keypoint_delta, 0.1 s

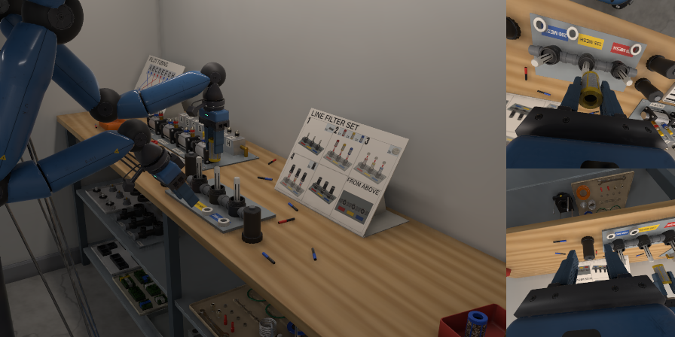R -165 545 1243, 46 82 33, -58 0 81, 49. L -117 522 1565, -1 100 0, -61 0 79, 35. Base. Camera 711, 0 35 94, 100 0 0

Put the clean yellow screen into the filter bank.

R499500500 L506509489509501493495500507 B500500500
